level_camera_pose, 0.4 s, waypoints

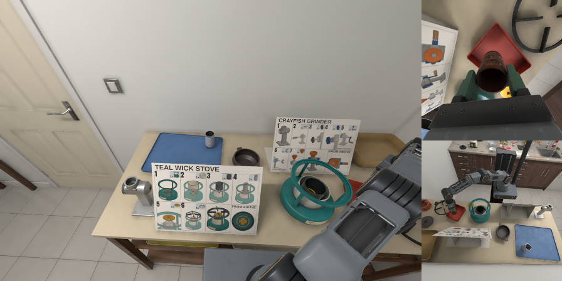R 723 580 390, 15 98 9, 54 0 -84, 55. Base. Head 2 43. Camera 751, 0 68 73, 100 0 0
R681645347515598509554500416055 B500500500 E500500

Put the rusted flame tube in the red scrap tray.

R681648347515598509554500416045
